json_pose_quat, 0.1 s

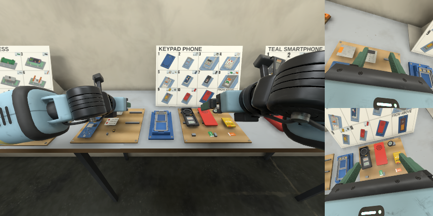R 551 -193 114, 75 0 -66, 0 -100 0, 110. L 654 182 53, 82 0 -57, 1 -100 1, 59. Base. Head 0 35. Camera 263 0 315, 82 0 -58, 0 -100 0
{"right": {"position": [0.551, -0.193, 0.114], "rotation": [0.000, -0.912, 0.000, -0.409], "gripper": 0.110}, "left": {"position": [0.654, 0.182, 0.053], "rotation": [0.002, 0.887, 0.004, 0.462], "gripper": 0.059}, "base": [0.000, 0.000, 0.000], "head": [0.001, 0.615]}

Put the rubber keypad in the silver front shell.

{"right": {"position": [0.551, -0.194, 0.114]}, "left": {"position": [0.661, 0.202, 0.048], "rotation": [0.001, 0.886, 0.005, 0.464]}, "head": [-0.001, 0.616]}
